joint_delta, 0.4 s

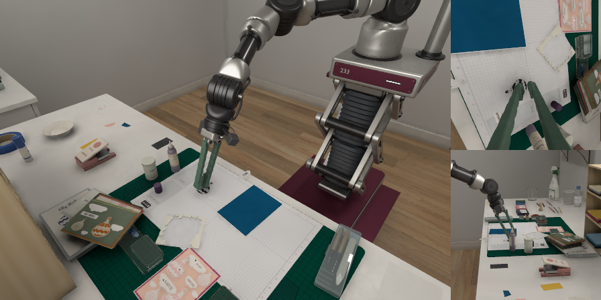R joints 35 88 58 57 102 -42 -68, 799 -149 33, 40 0 -92, 92 0 40, 8. Torso joints 242. Camera 1156 285 557, -58 -55 -59, -68 73 -2

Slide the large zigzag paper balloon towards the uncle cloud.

R495513497488497507496501
